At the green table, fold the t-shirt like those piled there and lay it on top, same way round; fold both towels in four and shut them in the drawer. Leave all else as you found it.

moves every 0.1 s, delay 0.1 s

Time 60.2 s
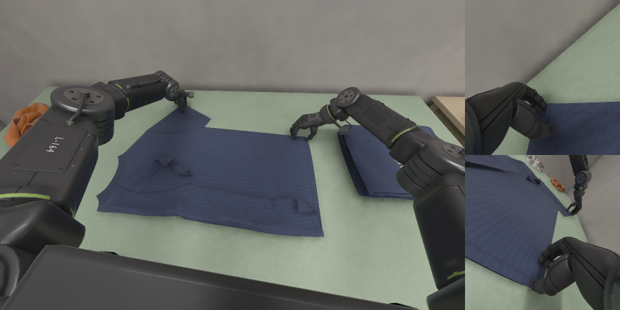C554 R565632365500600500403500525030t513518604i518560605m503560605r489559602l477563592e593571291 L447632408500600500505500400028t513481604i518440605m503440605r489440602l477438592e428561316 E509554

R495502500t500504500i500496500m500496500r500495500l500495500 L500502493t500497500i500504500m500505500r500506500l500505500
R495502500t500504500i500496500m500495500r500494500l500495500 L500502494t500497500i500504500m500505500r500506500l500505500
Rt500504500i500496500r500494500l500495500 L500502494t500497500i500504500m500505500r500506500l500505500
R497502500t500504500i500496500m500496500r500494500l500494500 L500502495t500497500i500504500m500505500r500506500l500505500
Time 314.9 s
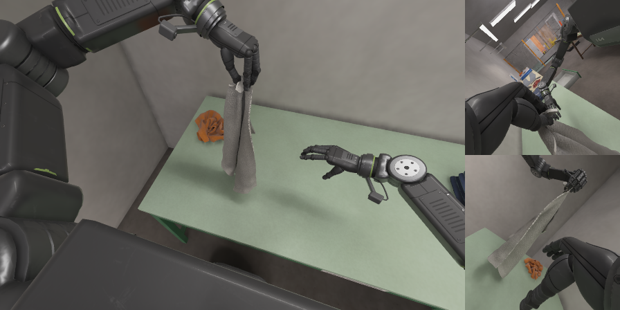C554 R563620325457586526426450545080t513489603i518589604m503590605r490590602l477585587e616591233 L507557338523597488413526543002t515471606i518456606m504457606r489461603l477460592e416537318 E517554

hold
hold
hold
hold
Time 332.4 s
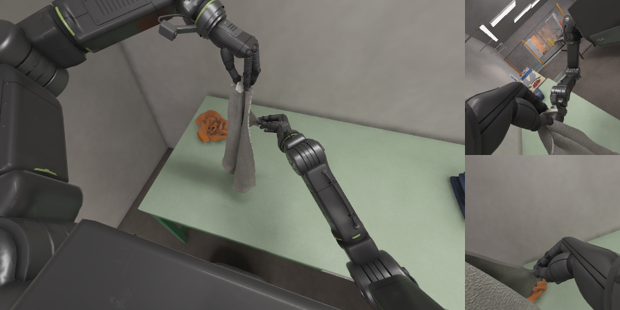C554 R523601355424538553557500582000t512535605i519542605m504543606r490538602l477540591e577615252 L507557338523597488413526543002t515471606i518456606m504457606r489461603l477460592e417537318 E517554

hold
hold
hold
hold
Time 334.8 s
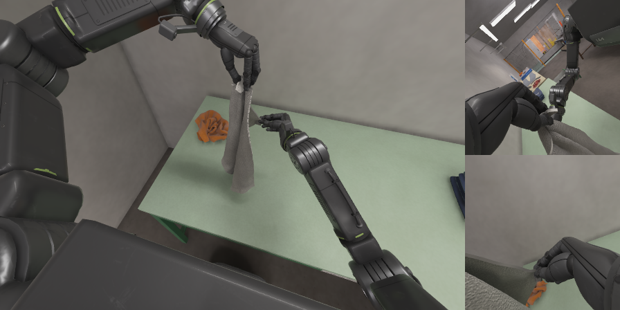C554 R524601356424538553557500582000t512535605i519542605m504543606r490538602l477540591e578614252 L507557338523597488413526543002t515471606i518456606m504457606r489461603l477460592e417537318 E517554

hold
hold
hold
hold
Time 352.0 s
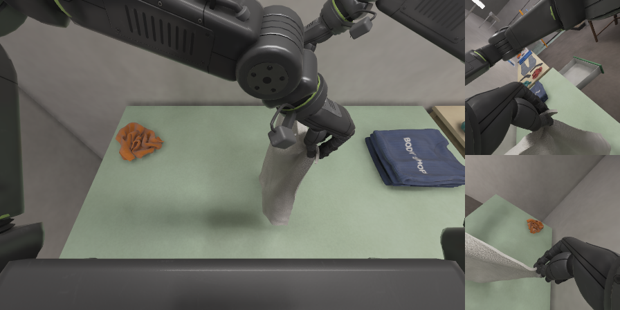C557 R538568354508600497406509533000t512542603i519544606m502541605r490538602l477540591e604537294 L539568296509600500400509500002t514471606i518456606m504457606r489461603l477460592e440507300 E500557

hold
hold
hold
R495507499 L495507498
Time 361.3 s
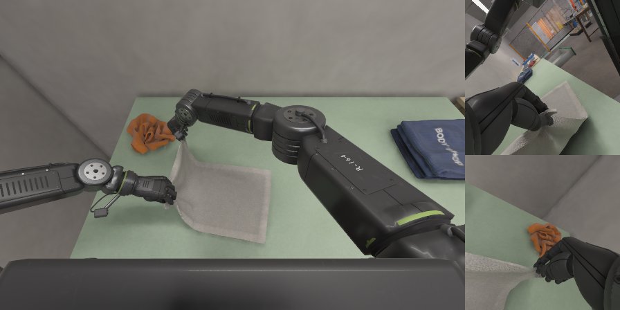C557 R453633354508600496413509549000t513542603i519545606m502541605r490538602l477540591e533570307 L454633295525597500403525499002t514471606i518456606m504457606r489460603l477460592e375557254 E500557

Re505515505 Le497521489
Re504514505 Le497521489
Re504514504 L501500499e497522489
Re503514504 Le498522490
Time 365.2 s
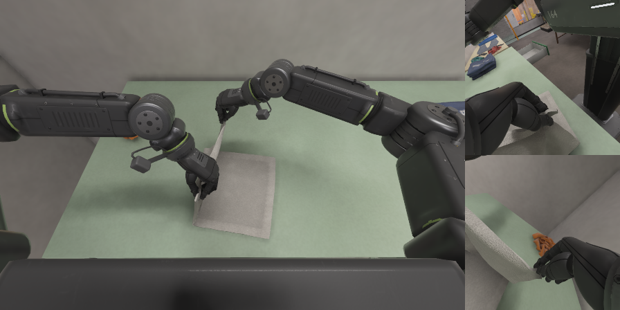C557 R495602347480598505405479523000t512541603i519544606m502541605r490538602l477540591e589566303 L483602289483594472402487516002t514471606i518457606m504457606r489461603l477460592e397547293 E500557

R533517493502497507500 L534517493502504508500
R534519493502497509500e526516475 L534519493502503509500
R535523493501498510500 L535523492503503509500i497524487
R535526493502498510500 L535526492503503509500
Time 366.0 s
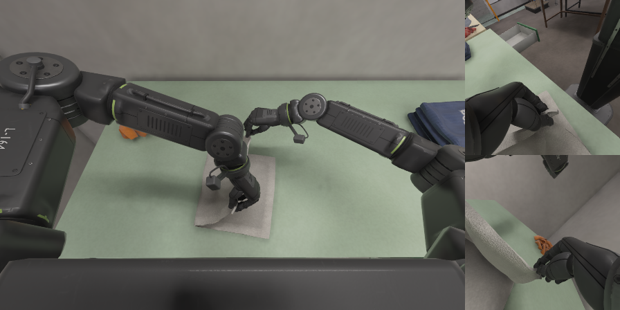C557 R515616344462592507409461517000t512541603i519544606m502541605r490538602l477540591e605577286 L504616285462590478408467523002t514472606i518457606m504458606r489461603l477460592e429548311 E500557

R525529495502499509500 L525529494503503508500
R522528495501499507500 L522528494503502507500
R520527495501500506500 L520527495503502506500
R518526495501500506500 L519527495503501505500
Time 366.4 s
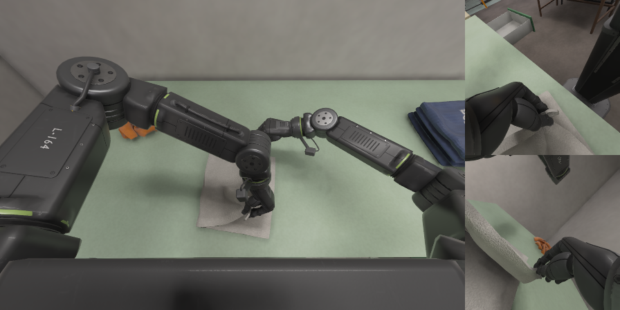C557 R523625343453588508414452515000t512541603i519544606m502541605r490538602l477540591e606585279 L512625284453586482413457524002t514472606i518457606m504458606r489461603l477460592e445552313 E500557

R517526496501500506500e496514488 L517527496503502505500
R516526496501500505500 L516526496503501505500e528519495
R514526497501500505500 L514525496503502505500e524526493
R511524497501500505500 L511524496503501504500e518531492
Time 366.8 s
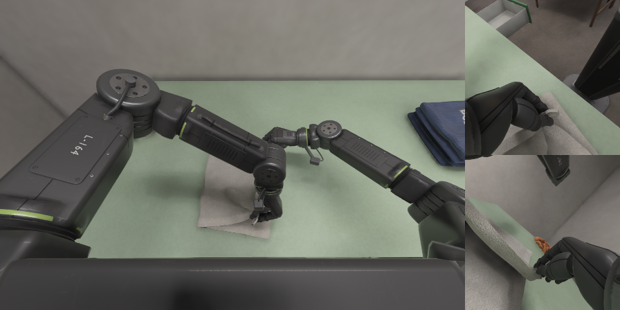C557 R529634342447584509417446514000t512541603i519544606m502541605r490538602l477540591e606590274 L518634283447583485416451525002t514472606i518457606m504458606r489461603l477460592e455558312 E500557

R507517498 L507517497502501503500
R503509498
hold
hold
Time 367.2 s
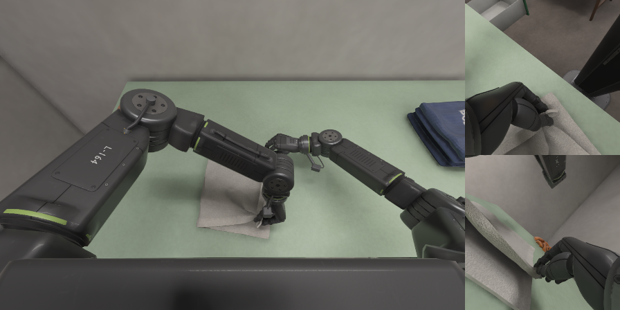C557 R532640341443582510419443514000t512541603i519544606m502541605r490538602l477540591e604594272 L521640282443581487419447524002t514472606i518457606m504458606r489461603l477460592e459565310 E500557

L499500499
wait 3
R499499500 L498500499
R497500501 L497500499
hold
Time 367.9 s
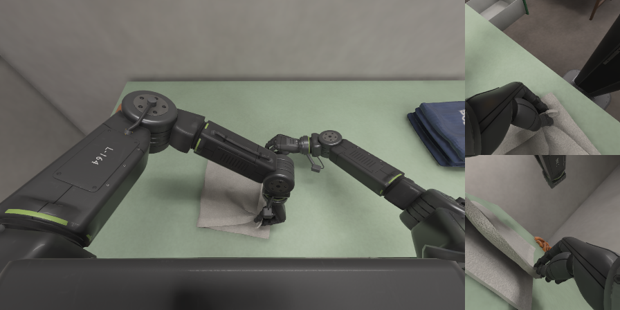C557 R532640341443582510419443514000t512541603i519544606m502541605r490538602l477540591e604594272 L521640282443581487419447524002t514472606i518457606m504458606r489461603l477460592e460566310 E500557

hold
hold
L499499499
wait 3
R497494499 L495490500499497501500e492501501
R496490499 L490480501497494502500
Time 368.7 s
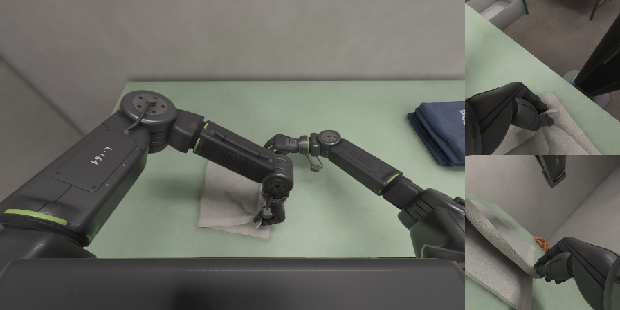C557 R531641341443582510419443514000t512541603i519544606m502541605r490538602l477540591e603594273 L521640283443581487419447524002t514472606i518457606m504458606r489461603l477460592e459566310 E500557

R495487500 L487473502496492503500
R494486500 L484472503495491504500
R494488500 L484473503495491504500
R495489500 L483476503495491504500
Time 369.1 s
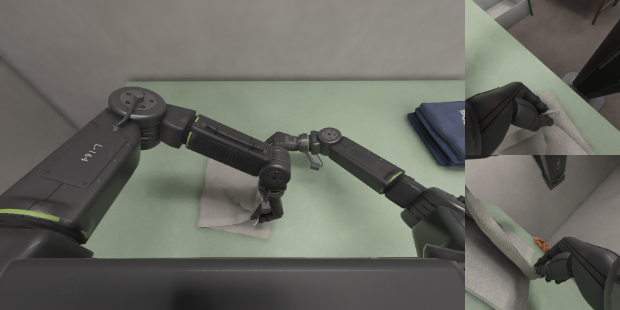C557 R530637342444582510419443514000t512541603i519544606m502541605r490538602l477540591e604593273 L518634283443580480418446520002t514472606i518457606m504458606r489461603l477460592e454564311 E500557

R496491500 L483480503495491504500
L482484502495491504500
R498496500 L481487503494491505500e479500500
Rm503489494 L479490503493492505500e478503499
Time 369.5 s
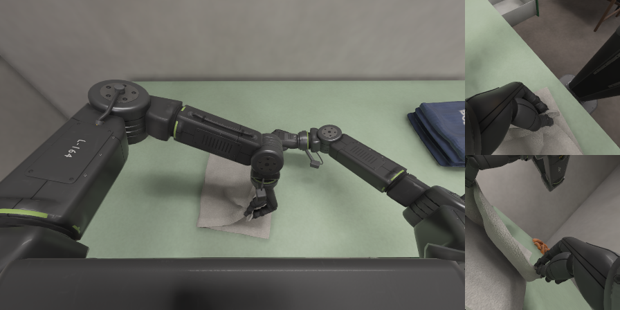C557 R529635342443582509419443514000t512541604i519544606m502541605r490538602l477540591e605592273 L512627284442576470419444515002t514472606i518457606m504458606r489461603l477460592e448561312 E500557

L477492504492493505500e477505498
L476494504492494505500
L479495504492494505500
L484497502492494505500
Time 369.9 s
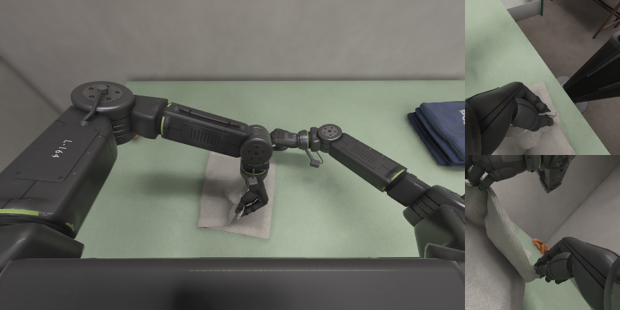C557 R529634342443582510419443514000t512541604i519544606m502541606r490538602l477540591e605592273 L506624285441570460420441513001t514472606i518457606m504459605r489462603l477460592e441562312 E500557

R501501499500500501500 L491501501494494505500
R502503499501500503500 L498506499495495506500
R505506498501500504500 L506512498496496506500
R506509498501500504500 L511517497497496506500
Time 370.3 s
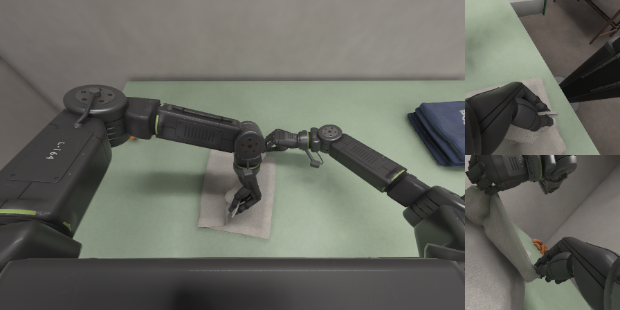C557 R529634342443581510420442514000t512541604i519544606m502541606r490538602l477540591e605592273 L503624286441564451423438513001t514472606i518457606m504459605r489462603l476460592e438563311 E500557

R508512498501500504500 L515522496497496506500
R509514498501500504500 L517524496498496506500
R509514498501500504500 L517525496498496506500
R508513497501500504500 L516524496498496506500
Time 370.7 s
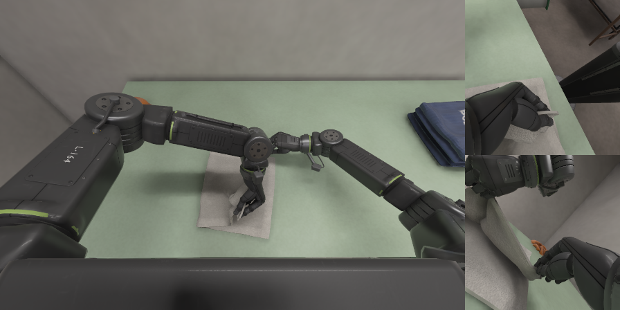C557 R531638341439579510423438513000t512541604i519544606m502541605r490538602l477540591e604595272 L507629285438557446427433513001t514472606i518457606m504459605r490462603l477460592e445568311 E500557

R507511498 L514522496
R506509498500500502500 L512519497
R506508498500500502500 L510518497
R505507498500500502500 L509516497
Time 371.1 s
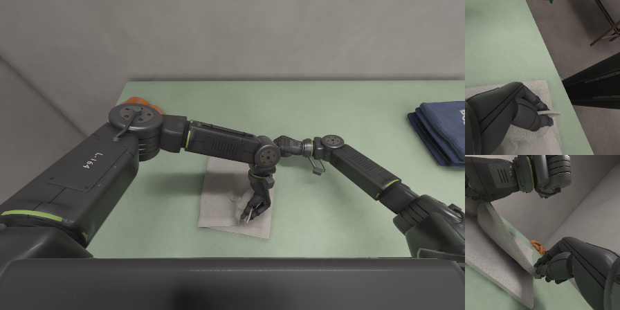C557 R534642341436576511425435513000t512541604i519544606m502541605r490538602l477540591e602598270 L511636284437553442430430512001t514472606i518457606m504459605r490462603l477460592e452573309 E500557

R504507498500500502500 L508515497
R503506498500500502500 L507514498500500500500
R502504498 L505510498
hold
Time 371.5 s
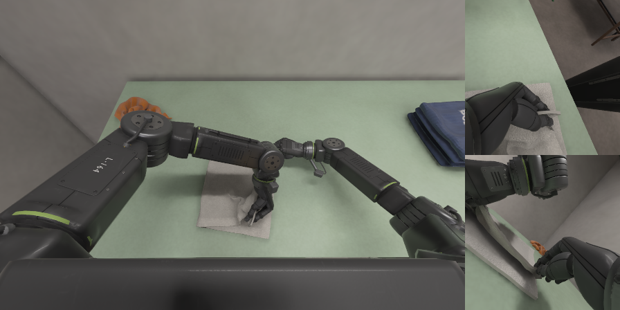C557 R536644341434575511426433513000t512541604i519544606m502541605r490538602l477540591e601599270 L514641284437553443430429512001t514472606i518457606m504459605r490462603l477460592e456576308 E500557

hold
hold
hold
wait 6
R493488500500500498500 L494489500501501498500e492491504
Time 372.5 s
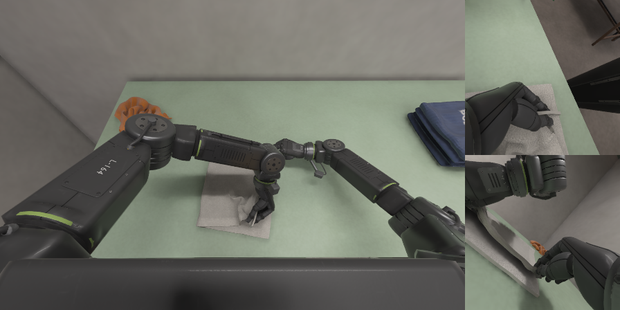C557 R536645341434574511427433513000t512541604i519544606m502541606r490538602l477540591e601599270 L515643284437553442430429512001t514472606i518457606m504459605r490462603l477460592e457577307 E500557

R487477501500500496500 L490479501501501496500e486478509
R480468503499500494500 L485470501501501494500e480469512
R477465503499500493500e511480511 L482468501500501494500e478464512
R475464503499500492500 L481468502500502494500e475469509
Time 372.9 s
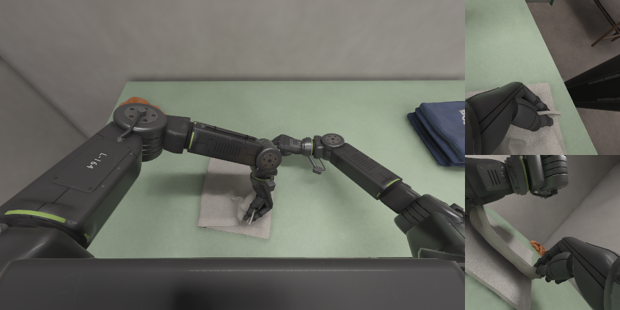C557 R532639341437577511424437513000t512541604i519544606m502541606r490538602l477540591e602597271 L512637284439556444427432512001t514472606i518457606m504459605r490462603l477460592e453572309 E500557

R474465503499500492500 L480469502500502494500e472475506
R474466503499500493500 L479470502501502494500e471478504
R473467503499500493500 L478472502501502494500e469480502
R472468503499500493500 L476474503501502494500e470477501
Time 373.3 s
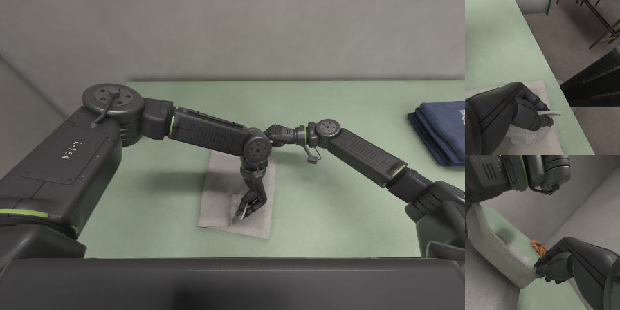C557 R525628343444582510419443514000t512541604i519544606m502541606r490538602l477540591e605590275 L506628285442561445423438512001t514472606i518457606m504459605r490462603l477460592e445563312 E500557

R470468504499500492500 L475475503500501493500e471473500
R469468504498500492500 L474476503500501491500
R467468504498501490500 L472477503499501490500
R466468505498501489500 L470477504499501488500
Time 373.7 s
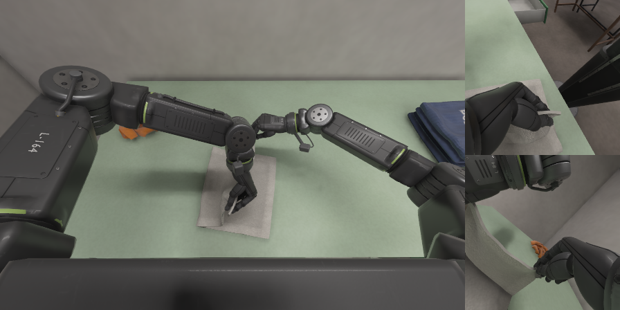C557 R516618344452587508414451515000t512541603i519544606m502541606r490538602l477540591e605583282 L499620286447566447418444513001t514472606i518457606m504459605r490462603l477460592e435554312 E500557

R464468505498501489500 L468478504499501488500
R462469505498501489500e479467534 L466478504499501488500
R461470505498502489500e475467534 L464479505499501488500
R461472505498502489500 L463481505500501487500
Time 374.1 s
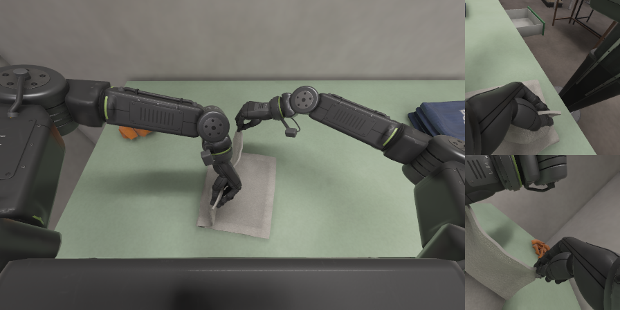C557 R505609346462592506409462516000t512541603i519544606m502541605r490538602l477540591e600575292 L490613288455572447412456514001t514472606i518457606m504459605r490462603l477460592e420552308 E500557

R461475506498502489500 L463484505500501487500
R460479506498502488500 L463488505500501487500
R460483506499502488500 L464491505499501488500
R461488505499502489500 L464494504499500488500
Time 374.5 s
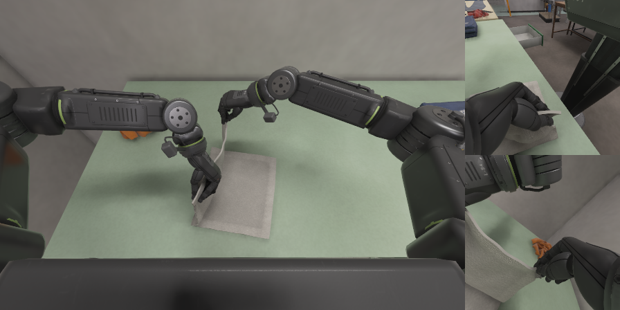C557 R494602348474596504405474519000t512541603i519544606m502541605r490538602l477540591e591566302 L479609290466578447406469515001t514471606i518457606m504459606r490462603l477460592e405551299 E500557

R462492505498503490500 L465497504500500488500e464503468
R462494505498504491500 L465498504500499488500e468502468
R462495505498505491500 L465499504501499488500
R462496505498505491500 L466499505500499488500
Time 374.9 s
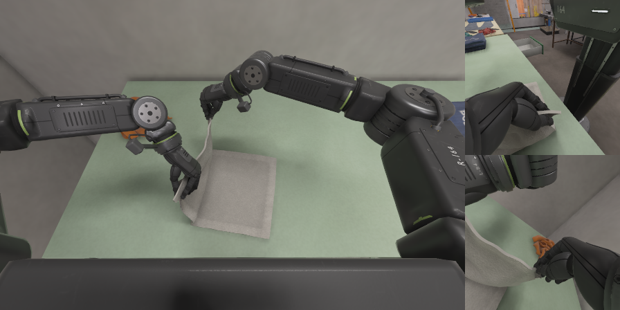C557 R482600350485599503404485522000t513541603i519544606m502541605r490538602l477540591e578560309 L468608291477581447403482515001t514471606i518456606m504458606r490462603l477460592e393553289 E500557

R462497505498505491500 L466500505501499488500
R462497506498505491500 L466500505501499488500
R464498505499505491500 L468499504501499489500
R474498503499504493500e464489503 L476499502500499492500
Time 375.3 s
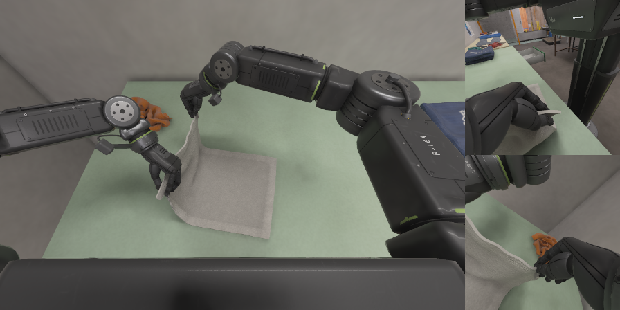C557 R470600352495600500404495528000t513542603i520545606m503540605r490538602l477540591e564556313 L458608293488584447401495513001t514471606i518456606m504458606r490462603l477460592e385554278 E500557

R486498501500502496500e477493502 L487499501
Re489497501
R500499499
hold
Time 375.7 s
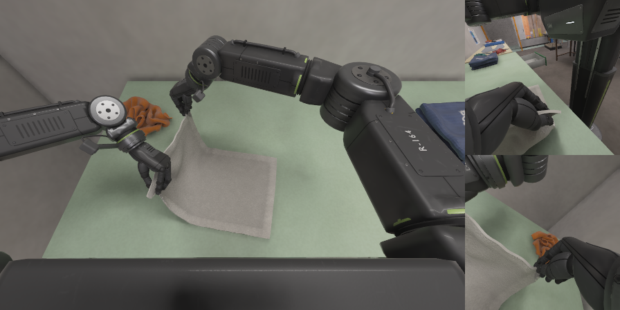C557 R465599352500600500405500530000t513543603i520545607m503540605r490538602l477540591e555554314 L453608294494585447401500513001t514471606i518456606m504458606r490462603l477460592e382555273 E500557

hold
hold
hold
R502499499 L502499499
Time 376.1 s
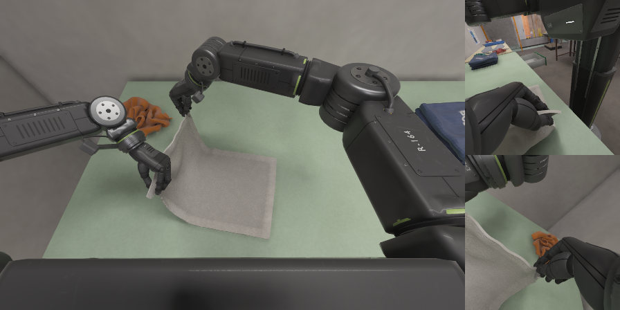C557 R465599352500600500405500530000t513543603i520545607m503540605r490538602l477540591e555554314 L453608294494585447401500513001t514471606i518456606m504458606r490462603l477460592e381555273 E500557

R503499499 L503499499
hold
hold
hold
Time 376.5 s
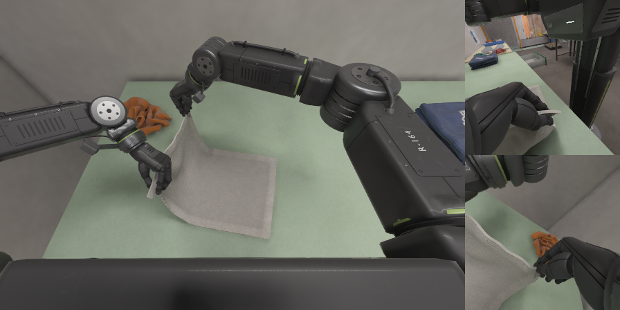C557 R465599352500600500405500530000t513543603i520545607m503540605r490538602l477540591e555554314 L453608294493585447401500513001t514471606i518456606m504458606r490462603l477460592e382555273 E500557

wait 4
R512500497501499503500 L512500497500501503500
R523500495501497505500 L522501495500501507500
R532501494502496507500 L531501493500501509500
R536502493502496508500e542510493 L535502493500501511500e520498531
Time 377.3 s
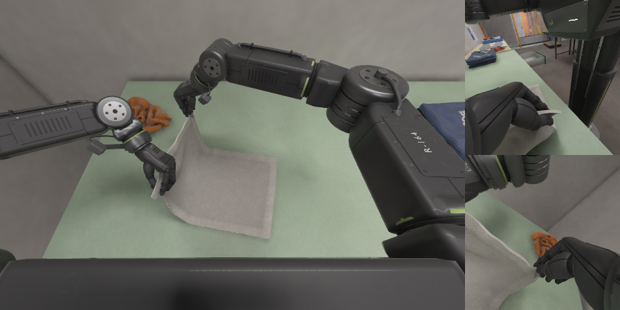C557 R469599352497600501404497529000t513543603i520545606m503540605r490538602l477540591e559555313 L457609293490584447401496513001t514471606i518456606m504458606r490462603l477460592e383555275 E500557

R537503492502496509500 L535503492500501511500e522496531
R536503492502496508500 L533504492500501511500
R536504492502496508500 L532505492500500511500
R536506492502496509500 L531507492499500511500
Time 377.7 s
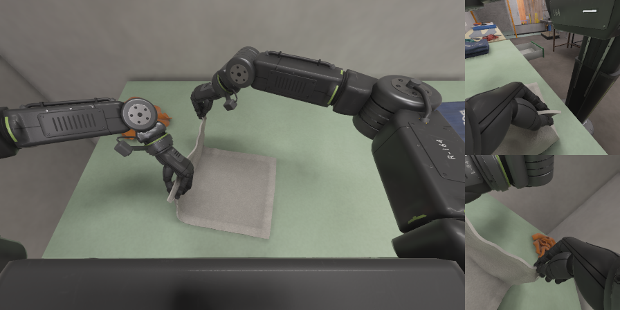C557 R479600350488599503404488524000t514543603i520546607m503540605r490538602l477540591e572558311 L467609291479582447402485515001t514471606i518456606m504458606r490462603l477460592e389554285 E500557

R537509493502496509500 L531508493499499512500
R538513493502497510500 L530510493499499512500
R538516493501497509500 L529511493499500512500
R538518492501497509500 L528513492499500512500
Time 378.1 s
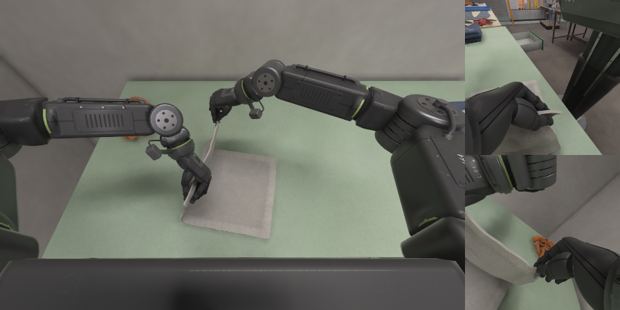C557 R490603348478597505405477520000t513543603i520545606m503539605r490538602l477540591e585563306 L476612289469578446405472515001t514471606i518456606m504458606r490462603l477460592e398554294 E500557

R537519492502496509500 L528514492499500512500e540501526
R537520492502497510500 L528515492500500512500
R537521492502498510500 L529516493500499512500
R537523493502499510500 L530518493500499511500
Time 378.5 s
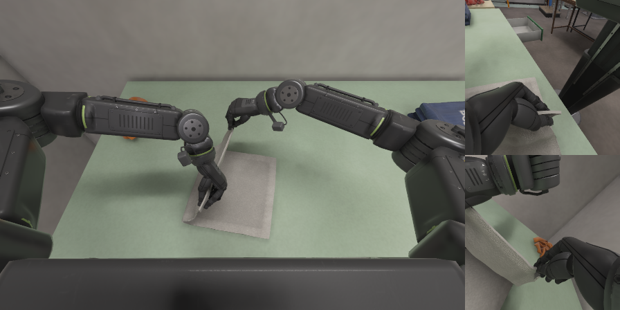C557 R502609346468595506407467517000t513542603i520545606m503540605r490538602l477540591e595571298 L484616287459572445410460515001t514471606i518457606m504459605r490462603l477460592e410554302 E500557

R537525492502499509500e522522471 L530520492500498510500
R537527493502499509500e519521471 L530522492500498510500
R537529493501500509500 L530524492500498510500
R536530493501500509500 L529524493499498511500
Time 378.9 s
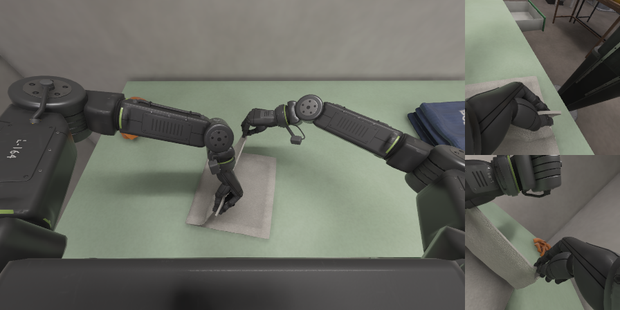C557 R513617344458591507411458515000t513542603i520545606m503540605r490538602l477540591e602578288 L493622285451566443415450514001t514471606i518457606m504459605r490462603l477460592e423557308 E500557

R533530493501500509500 L527524493499498510500
R530528493502500509500 L524523494500498510500
R526527494502500509500 L521521494500499508500
R523525495502500508500 L518519495501500507500e532509501
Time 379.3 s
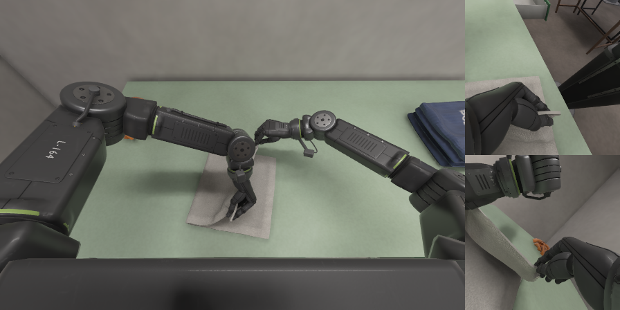C557 R523626343449586508415449514000t513543603i520545606m503539605r490538602l477540591e606585279 L501630284445560441421440513001t514472606i518457606m504459605r490462603l477460592e437562311 E500557

R521524495501500507500 L517517495501500505500e529508500
R520523496501500506500 L515517495501500504500
R519523496501500506500 L514516496501500504500
R517522496501500506500 L513515496501500504500
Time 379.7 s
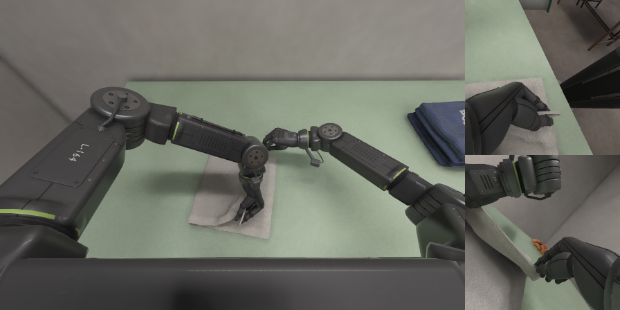C557 R530634342443581509420442514000t513543603i520545606m503539605r490538602l477540591e605591274 L507636283442556442425435513001t514472606i518457606m504459605r490462603l477460592e446565311 E500557

R515521496501500506500 L512514496501500504500
R514520497501500506500 L511514496502500504500
R512520497501500506500 L509513497502500504500
R510518498501500506500 L507512497501500504500
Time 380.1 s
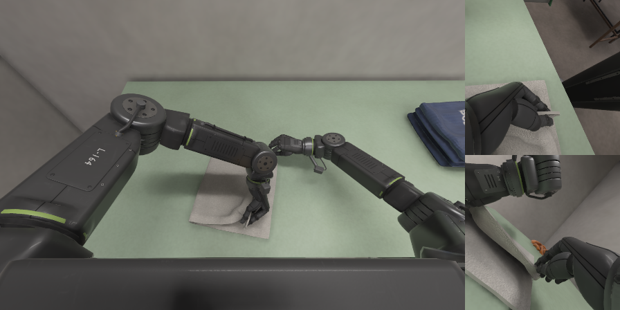C557 R535641341437577510424436513000t513543603i520545606m503539605r490538602l477540591e603595271 L511640282439554442428432512001t513472606i518457606m504459605r490462603l477460592e453568310 E500557

R505513498 L504508497501500503500e509510496
hold
R500502499
hold
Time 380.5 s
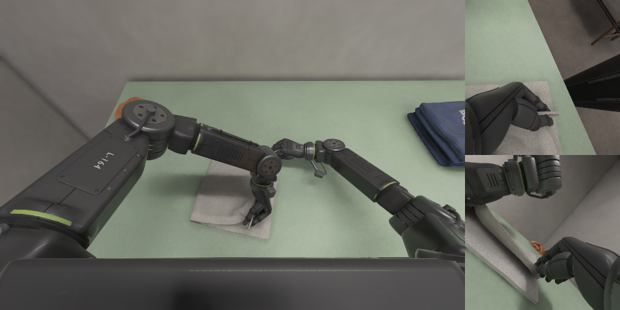C557 R536645341434574511427433513000t513543603i520545606m503539605r490538602l477540591e601599270 L513643282437553443430429512001t513472606i518457606m504459605r490462603l477460592e457571309 E500557

hold
R498498499i495476488 L499498499t505458476i497523488
R496498500t503520488i496482492m501497497r499505500l498505501 L498497499t503468484i498514493m500505496r499494500l498495501e498503500
R494497500t501496499i498499498m500510500r499513501l498514502 L498496499t500490495i500497498m499492499r499487501l498488501e497503500
R494496500t500479501i499512499m500517501r499522501l499520501 L497496499t499508499i499485500m500488500r500481500l500483500
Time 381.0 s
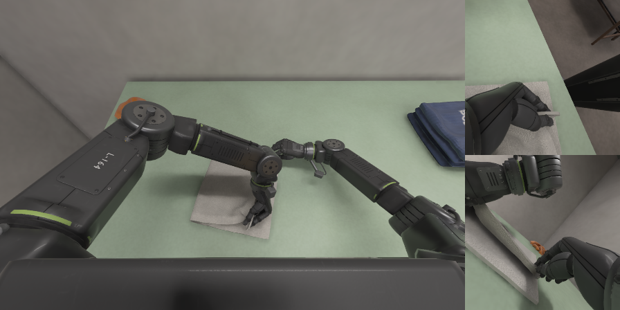C557 R536645341434574511427433513000t513543603i520546607m503540605r489541602l476542592e601599271 L513642282437553443430429512002t514472606i519457606m504457605r489459602l476458592e457571309 E500557

R495496500t499475502i497511499m500519501r500515500 L498496499t499511499i499483500m500484500r500486500l500485500
R496496500t499473502i497512498m501517500r501507499l501507499 Lt499513499i498485499m500485500r501493499l501492499
Rt499488500i498507499m501508499r501503499l501504499 L499497500t500506500i499494500m500493500r500495499l501494499
R498497499t500498500i500502500m501502500l501502499 L499497500t500501500i500499500
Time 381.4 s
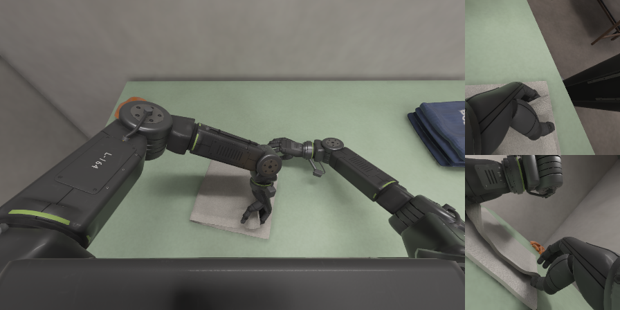C557 R535644341434574511427433513029t513518604i517559605m503560605r489557603l476559592e601599271 L512641282437553443430429512030t512481604i517439605m504440605r489443602l476442592e456571309 E500557

R498497499 L499497499r500497500
R499497499r500501500 L499497499i501502500m500501500
R500497499 L501497498i500501500
R501497498t500501500 L504498498e502505498
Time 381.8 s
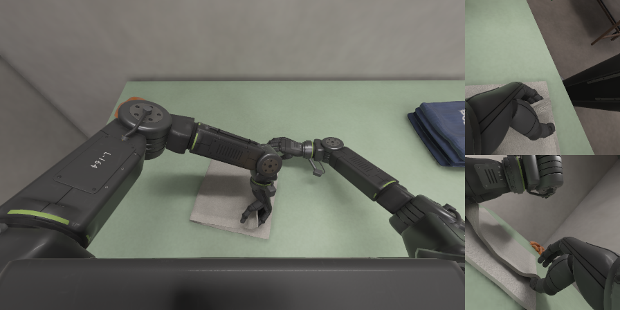C557 R534643341434574511427433513029t513518604i518560605m504560605r490560602l477561592e601598271 L512641282437553443430429512029t513481604i518440605m504440605r489440602l477438591e455571309 E500557

R503497498 L508498496e505510496
R506498498 L512499494e509512495
R508498497 L516499492e511516493
R510498497 L520499491e514518491
